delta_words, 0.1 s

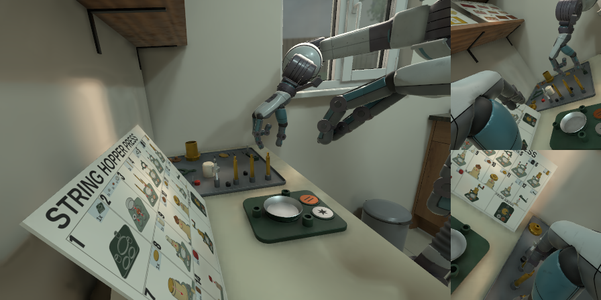R 134 192 660, 0 100 -1, -98 0 -22, 27, tips 22 24 154, 23 87 155, 8 55 93. L 198 110 251, -27 89 35, 54 45 -71, 119, tips 21 14 152, 30 -130 154, 6 -130 154. Base. Camera 344, -2 30 95, 100 7 0

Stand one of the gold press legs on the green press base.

R down 7 away 23 cw 3 close 10t500510500i500495500m500500500 L left 1t500500500i500500500m500500500 B500500500
